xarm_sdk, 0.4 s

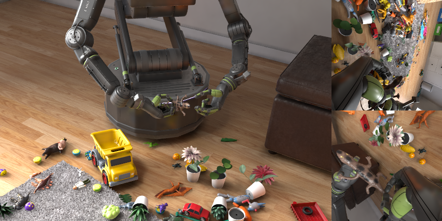R 362 -10 300, -35 92 16, 41 30 -86, 0, tips 18 36 106, 19 51 108, 6 45 63, -10 43 56, -22 42 51. L 459 60 348, 9 -99 10, -57 3 82, 27, tips 15 -26 125, 23 -68 126, 7 -68 125, -10 -40 66, -21 -39 59. Camera 1688 -386 1119, -82 21 -53, 23 97 3
right.set_servo_cartesian([362.3, -9.9, 300.2, -79.6, -28.9, 15.6])
right.set_gripper_position(0)
right.move_thumb(17.9, 35.5, 106.3)
right.move_index(19.2, 50.9, 108.1)
right.move_middle(6.3, 44.9, 62.8)
right.move_ring(-10.2, 43.1, 55.8)
right.move_little(-22.0, 42.0, 50.9)
left.set_servo_cartesian([458.9, 59.9, 348.0, 83.3, -34.1, 9.1])
left.set_gripper_position(236)
left.move_thumb(15.1, -25.9, 124.6)
left.move_index(23.4, -67.8, 125.9)
left.move_middle(6.7, -67.5, 125.2)
left.move_ring(-9.9, -40.0, 65.9)
left.move_little(-21.4, -39.2, 59.5)

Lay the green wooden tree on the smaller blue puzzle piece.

right.set_servo_cartesian([367.7, -27.0, 289.4, -84.5, -29.9, 20.3])
right.move_thumb(18.5, 43.2, 102.9)
right.move_index(21.2, 43.4, 103.5)
right.move_middle(6.3, 44.1, 63.4)
right.move_ring(-10.3, 43.3, 55.6)
right.move_little(-21.3, 41.1, 51.4)
left.set_servo_cartesian([434.0, 102.0, 329.9, 93.5, -39.9, -2.2])
left.set_gripper_position(240)
left.move_thumb(15.0, -26.1, 124.6)
left.move_index(23.4, -67.7, 125.9)
left.move_middle(6.8, -68.3, 124.5)
left.move_ring(-9.9, -40.0, 65.7)
left.move_little(-20.7, -38.9, 59.6)
